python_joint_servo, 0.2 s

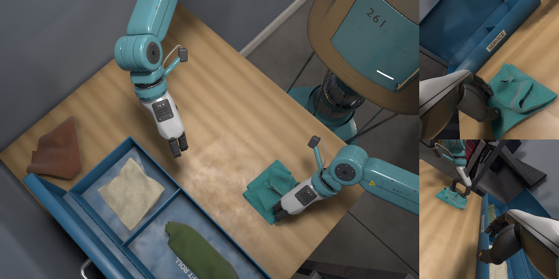R joints 69 43 -67 76 97 -59 -43, 556 -204 1002, 2 5 -100, 42 90 5, 42, tips 15 18 124, 21 76 125, 4 76 125. L joints 63 31 -97 103 21 -67 84, 460 91 866, -1 0 -100, -99 11 1, 32, tips 15 -24 125, 21 -71 125, 4 -71 125. Torso joints 390. Base. Camera 681 18 1773, -22 -20 -96, -69 72 1
right.servo_j([1.203, 0.752, -1.177, 1.330, 1.698, -1.021, -0.748])
right.gripper.move(0.042)
right.move_thumb(0.015, 0.018, 0.124)
right.move_index(0.021, 0.076, 0.125)
right.move_middle(0.004, 0.076, 0.125)
left.servo_j([1.107, 0.541, -1.690, 1.792, 0.362, -1.165, 1.467])
left.gripper.move(0.032)
left.move_thumb(0.015, -0.024, 0.125)
left.move_index(0.021, -0.071, 0.125)
left.move_middle(0.004, -0.071, 0.125)
torso.move(0.390)
base.move(0.000, 0.000, 0.000)

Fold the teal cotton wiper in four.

right.servo_j([1.204, 0.751, -1.177, 1.329, 1.698, -1.022, -0.748])
right.gripper.move(0.043)
left.servo_j([1.104, 0.540, -1.693, 1.786, 0.370, -1.160, 1.463])
left.gripper.move(0.023)
left.move_thumb(0.015, -0.029, 0.125)
left.move_index(0.021, -0.067, 0.125)
left.move_middle(0.004, -0.066, 0.126)
